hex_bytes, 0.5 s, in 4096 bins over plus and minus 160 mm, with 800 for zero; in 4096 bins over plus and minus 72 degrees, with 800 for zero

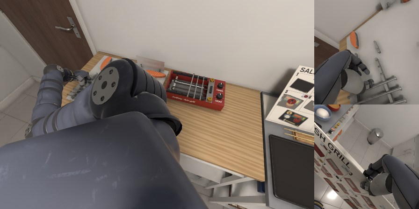R 462 312 -318, -19 98 8, 89 21 -40, 0, tips 15 39 125, 22 54 125, 5 50 126, -12 46 121, -27 50 109. L -398 617 545, 0 100 0, -24 0 -97, 5, tips 15 -33 124, 15 -61 125, 6 -43 74, -10 -40 66, -22 -39 59. Base. Head 73 56. Camera 696, 0 83 56, 100 0 0

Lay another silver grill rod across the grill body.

800800800800800800FFF80080080080080080080080080080080080080080080064C87B80C804802894F3B800800800800800800800800800800800800800800800800800800800800
